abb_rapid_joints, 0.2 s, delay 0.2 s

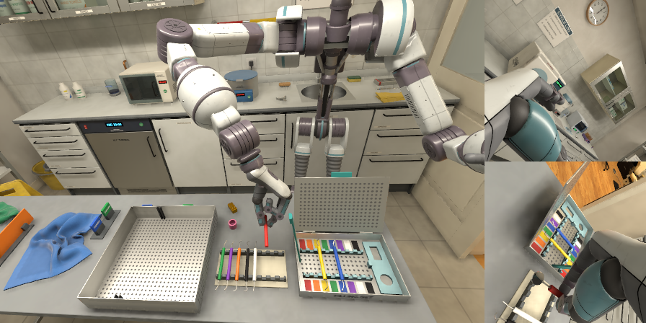R joints 112 48 -124 100 -75 33 118, 709 -196 160, 41 -16 -90, -6 98 -20, 0, tips 20 46 153, 24 69 155, 9 54 81. L joints 33 28 0 101 86 -43 43, 760 229 410, 23 -97 1, -97 -23 -12, 119, tips 21 14 152, 30 -130 154, 6 -130 154. Torso joints 561. Base. Camera 1140 -125 703, -77 -22 -60, -22 97 -8
T_ROB_R: MoveAbsJ [112.3,47.7,-124.2,99.7,-74.7,32.5,118.0], vmax, fine, tool0;
T_ROB_R: g_MoveTo 0.0;
T_ROB_R: Set_thumb [20.4,46.0,152.8];
T_ROB_R: Set_index [24.4,69.3,155.0];
T_ROB_R: Set_middle [8.8,53.9,80.8];
T_ROB_L: MoveAbsJ [33.5,28.5,0.4,101.1,85.5,-43.5,43.0], vmax, fine, tool0;
T_ROB_L: g_MoveTo 119.0;
T_ROB_L: Set_thumb [21.4,13.5,151.9];
T_ROB_L: Set_index [29.9,-129.6,153.6];
T_ROB_L: Set_middle [5.8,-130.1,154.5];
Set_torso [560.9];
Set_base [0.0,0.0,0.0];

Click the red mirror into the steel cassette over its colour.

T_ROB_R: MoveAbsJ [118.8,48.4,-121.9,103.9,-71.0,37.1,121.6], vmax, fine, tool0;
T_ROB_R: Set_thumb [22.6,58.9,148.9];
T_ROB_R: Set_index [26.6,55.3,150.0];
T_ROB_R: Set_middle [8.8,54.3,79.5];
T_ROB_L: MoveAbsJ [33.4,28.4,0.3,100.8,85.6,-43.5,42.8], vmax, fine, tool0;
Set_base [0.2,0.0,0.0];
